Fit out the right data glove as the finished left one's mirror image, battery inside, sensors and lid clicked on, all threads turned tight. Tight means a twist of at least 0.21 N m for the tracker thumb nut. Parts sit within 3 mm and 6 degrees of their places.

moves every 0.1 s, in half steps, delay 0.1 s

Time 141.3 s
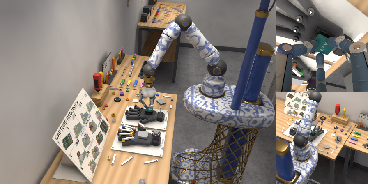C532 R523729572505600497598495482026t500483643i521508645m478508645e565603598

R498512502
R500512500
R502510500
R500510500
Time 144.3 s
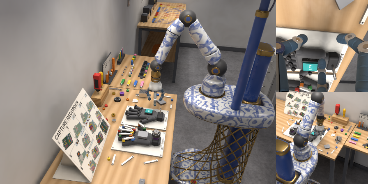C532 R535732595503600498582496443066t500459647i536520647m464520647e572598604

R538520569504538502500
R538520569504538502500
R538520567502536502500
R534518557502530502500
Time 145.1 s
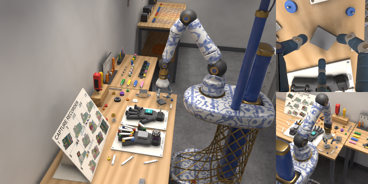C532 R547739618500600500551499414066t500459647i536520647m464520647e574600614

hold
hold
hold
R500514500500502500500
R500528502t500504500i497499500m503499500
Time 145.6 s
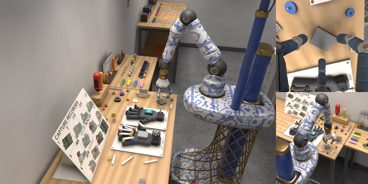C532 R547739618500600500552500414066t500459647i536520647m464520647e574600614

R498536502t500506500i495497500m505498500
R500534500t500506500
R500524500t500506500i495497500m504497500
R500512500t500506500i495497500m504497500
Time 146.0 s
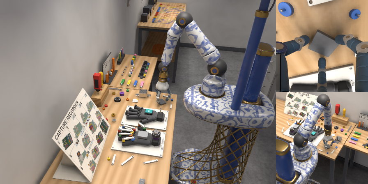C532 R547745618501600500551499414057t500465647i532518647m468519647e569605615

R500504500t500506500i498499500m504497500
R500502500t500506500i499500500m501500500
Rt500504498i494497498m505498498
Rt500507497i488494496m511495496
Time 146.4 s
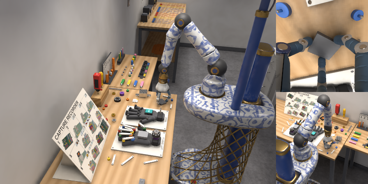C532 R547747618500600500551500414050t500471647i531517647m469517647e568606615

Rt500509496i482491494m516491495
Rt500509497m516492495
R500498500
R498486494500498500500
R492470484500494500500i484494495
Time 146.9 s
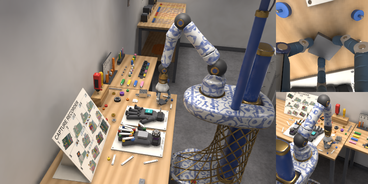C532 R547747618500600500551500414046t500473646i529515647m470516646e567606615

R481462467500482500500
R473464449500470500500m517494494e511476462
R466464437500464500500
R462460433500464500500
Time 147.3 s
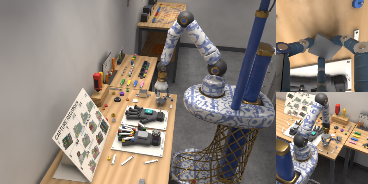C532 R543740612500600500561500421046t500473646i529515647m470516646e571601610

R462460433500462500500i483495494m516495495
R464462433498462500500
R464464435498464500500
R466468439498464500500
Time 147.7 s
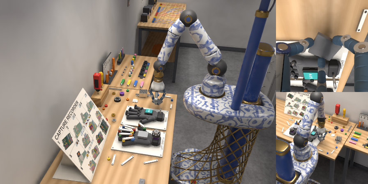C532 R536732598500600500580500440046t500473646i529515647m470516646e573597602

R468476443500464500500
R470486445500466500500i483496494m517496495
R466498437498468500500
R462506433498468500500
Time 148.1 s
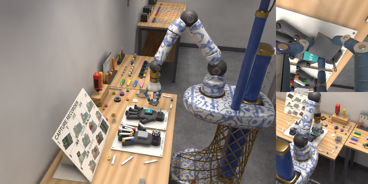C532 R529727585500600501592500462046t500473646i529516646m470516646e572597599

R468510441500472500500
R477512457500480502500
R489508478498490502500
hold
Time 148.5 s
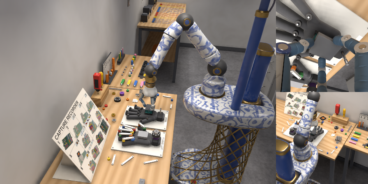C532 R523729573500600501598500481046t500474646i529516646m471517646e566601595

R500500500
R500500500500500500500
Rt500505498
R496502504496500496500
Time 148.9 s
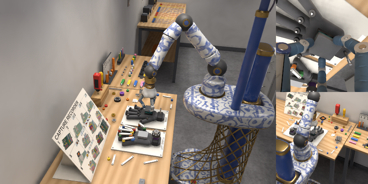C532 R522729572500600500598500482046t500474646i529516646m471517646e566601595

R492506506492500494500
R490510506492500494500
R494510504494500494500
R498514502
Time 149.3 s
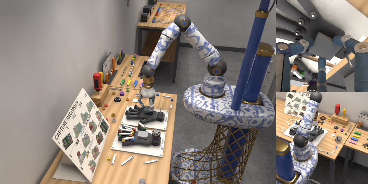C532 R521730573503600496598496482046t500474646i529516646m471517646e564604599

R500518500
R502512498i482496495m517496495
R504504496
R504500496t500504499
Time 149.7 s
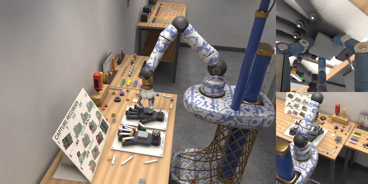C532 R521733573505600494598494482046t500474646i529516646m471517646e562606600

R504500494502500502500i482496494
R504502496508500504500
R504504496510500506500m518496495
R500504498
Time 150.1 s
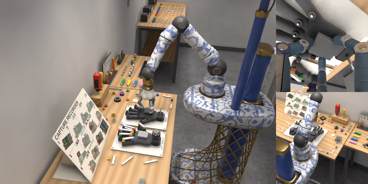C532 R522734573504600497598496482047t500473646i529516647m471517646e562606598

R500504502i481497494
hold
hold
R500502500
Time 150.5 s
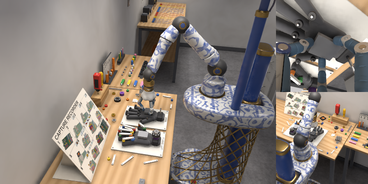C532 R522734573502600500598498482047t500473646i529517646m470517646e562605595

hold
Rt500503499i487496496m513496496
Rt500501500i495499499m505499499
Rt500499500i501500500m499500500
Rt500498500i501501500m499501500
Rt500498500i501501500m499501500
Rt500497500i502502500m499501500
Rt500493500i504503500m496503500
Rt500489500i507504500m493504500
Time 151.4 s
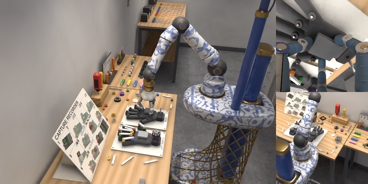C532 R522735573502600500598498482053t500470646i532518647m468518647e562605595

Ri504503500m495503500
Ri501501500m499501500
R500498500
R500492500t500499500m502499500
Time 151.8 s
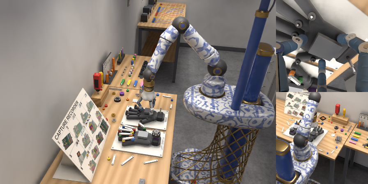C532 R522735573502600500598498482067t500460646i536521647m463521647e562605595

R500486500
R508482500500500502500
R514482500500500504500
R510488500
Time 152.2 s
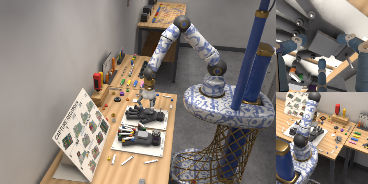C532 R523732573501600500598499482066t500459646i535521647m464521647e563604595

R504494500
hold
Rt500502501i498498500m502498500
Rt500508501i493496500m507496500
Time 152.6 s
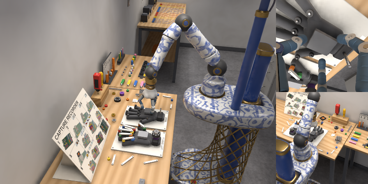C532 R523731573500600500598500482066t500459646i535521647m465521647e565602595

Rt500512500i490494500m511494500
Rt500513500i489494500m511494500
hold
Rt500505498i495497498m505497498
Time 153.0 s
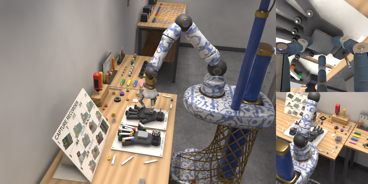C532 R523731573500600500598500482041t500472647i525515647m475515647e565602595

Rt500502500i498499500m502499500
Rt500502500i498499500m502499500
Rt500505499i494496498m506496498
Rt500501500i498499500m502499500
R500500500t500503499i496498499m504498499
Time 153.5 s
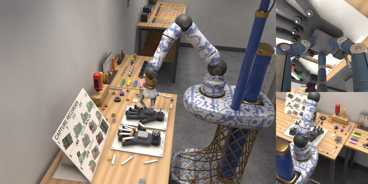C532 R523731573500600500598500482031t500477646i521512646m479512646e565602595

R500506500t500500501i501501501m499501501e496502488
R500512500i500500501m500500501e492506488
R500518498t500504499i495497498m505497498e488510492
R500520500t500499500i500500501m499500500
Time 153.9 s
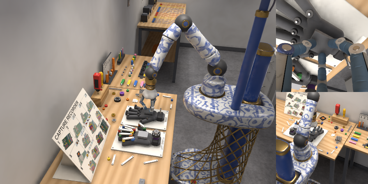C532 R523732573500600500598500482027t500479646i519511646m481511646e564602594

R500530500t500504499i496497499m504497499
R502536500t500507498i492495497m507495497
R502536500t500510496i489493495m511493495
Rt500509497
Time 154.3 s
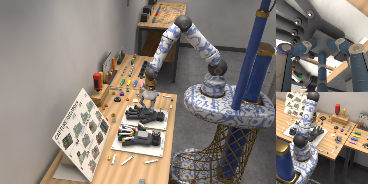C532 R523733573499600500598501482022t500480645i516510644m485510644e564603593

Ri496496498m505497498
R516528498500500494500t500503501i499499500m501499500
hold
hold
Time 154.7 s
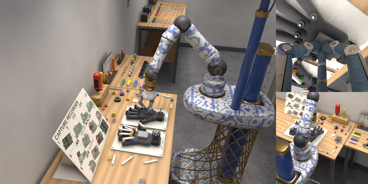C532 R521734573497600500598503482005t500485641i507504640m493504640e563603592

R514514498
R514500498t500501503i503502502m497502502
R512490498t500496504i508505504m492505504
R506478500t500492504i512507505m488507505
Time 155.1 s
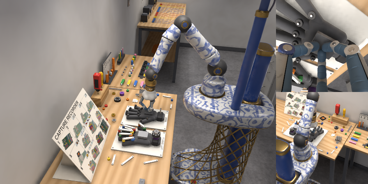C532 R523733573498600500598502482005t500486642i508504641m492504641e564603593

R496462508t500492503i510506504m490506504
R486454516500502498500t500494502i507504503m493504503
R479470531500512498500t500492500i508505501m492505501
R471492543500524500500t500492500i508504500m492505500
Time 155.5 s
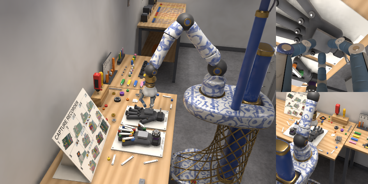C532 R522726574500600500598500481028t500477646i519511646m481511646e568600595

R458508559500534500500i506503500m494504500
R450514571500538500500
R446516580500538500500
R446516580500538500500t500499500
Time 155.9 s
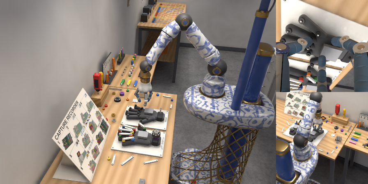C532 R514727585500600500592500461044t500470646i526515646m474515646e565603600

R448516579500538500500
R446518580502538502500
R446518580502538502500
R446516578500538502500
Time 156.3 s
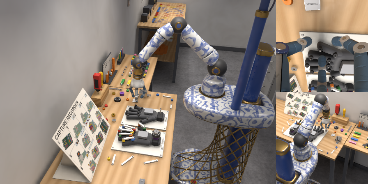C532 R503730602501600499578499437045t500469646i526515646m474516646e560610607

R446516580500538500500
R446516580502538500500
R446516580502538502500
R446516578500536502500
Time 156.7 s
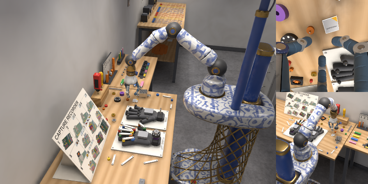C532 R491733618501600499558499418046t500469646i527515646m474516646e554620613

R448516577500536502500
R450516571502534502500
R460512559502528502500
R471508541500520500500
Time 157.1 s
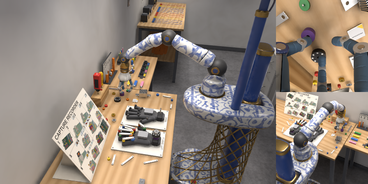C532 R480736634500600499535499406046t500469646i527515646m474516646e549634618

R485504522500512500500
hold
R500500500502500502500
hold
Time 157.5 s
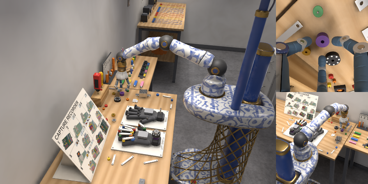C532 R477738640501600499525499403046t500469646i527515646m474516646e547641620

hold
R500510498
R500522498t500502500i498499500m502499500
R500534498t500505500i496498500m504498500
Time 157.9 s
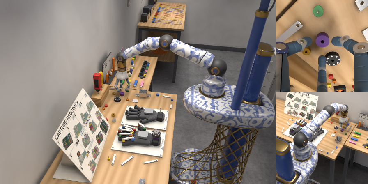C532 R477738639500600500525500403046t500469646i527515646m474516646e547641619

R500538500
R500530500t500505500i496498500m504497500
R500514500t500505500i496498500m504497500
R500504498t500505500i496498500m504497500
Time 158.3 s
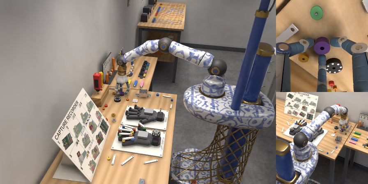C532 R476745639500600500525500403037t500474646i523513646m477514646e546645620

R502502500t500505500i496498500m504498500
R500502500t500501500i499500500m501500500
R500502500t500504498i494496497m506496497
Rt500509496i488492494m513492494
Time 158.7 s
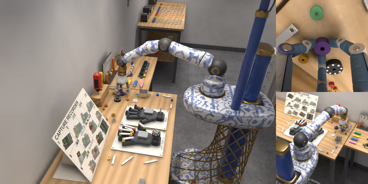C532 R476746639500600500526500403030t500478647i520512647m480512647e546646620

Rt500513494i484490491m516490491
R502496500i484491492
R502480498t500512495m515492493
R506462494
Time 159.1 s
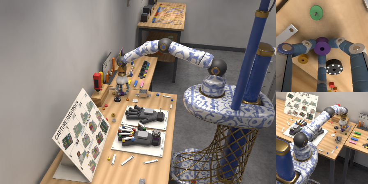C532 R477746639500600500526500403027t500479646i519511646m482510646e546646620

R523454473
R545454451
R560460434500502500500
R568468426e531410461
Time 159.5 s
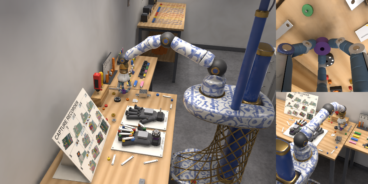C532 R481738634499600500526500403027t500479646i519511646m481511646e549633618

R570472422
R572472422
R572472422498502498500
R570472422
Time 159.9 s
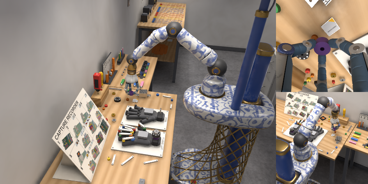C532 R495732618499600500525501403027t500479646i519511646m481511646e557615609

R570472422
R570472420
R570472420500502498500
R570472422
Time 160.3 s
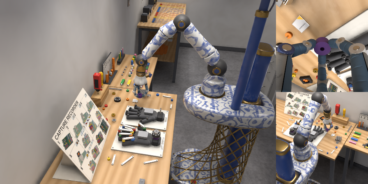C532 R510726602499600500524500403027t500479646i519511646m481511646e565603601

R570472422
R570472422498502498500
R570472422
R570474422
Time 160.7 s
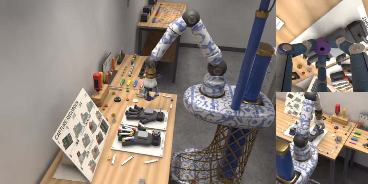C532 R525720586499600500522500403027t500479646i519511646m481511646e575594592

R566478426
R558488432
R539508455500502498500
R519526477
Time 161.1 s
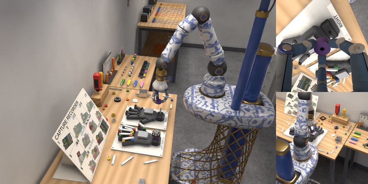C532 R539716571499600500522500402027t500479646i519511646m481511646e585588585

R506522494
R500508500
hold
hold
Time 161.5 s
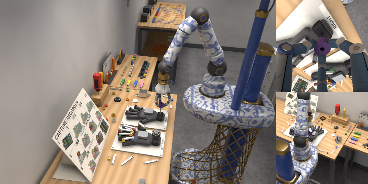C532 R541720569500600500521500402027t500479646i519511646m481511646e583589583

R500502500
R500508500
R498510498
R498512498
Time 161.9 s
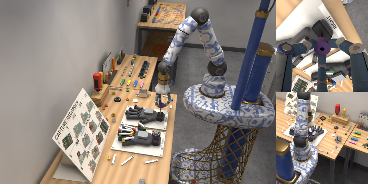C532 R541721569500600500521500402027t500479646i519511646m481511646e582589583

R500510500
R500512500
R500512500
R500510500
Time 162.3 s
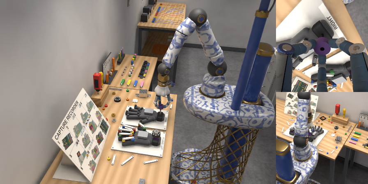C532 R541723568500600500521500402027t500479646i519511646m481511646e580591583

hold
hold
hold
R500518500
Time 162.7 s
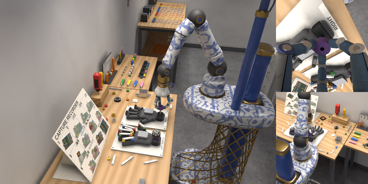C532 R541724568500600500521500402027t500479646i519511646m481511646e579591583

R500536500
R500544500
R500540500i486491493
R500528500
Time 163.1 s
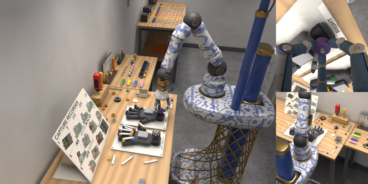C532 R541731568500600500521500402027t500479646i519511646m481511646e574595581

R500518500t500509496i489493495m511493495
R500508500t500503499i496498499m504498499
Rt500499500i500501500m499500500
Rt500499500i501501500m499501500
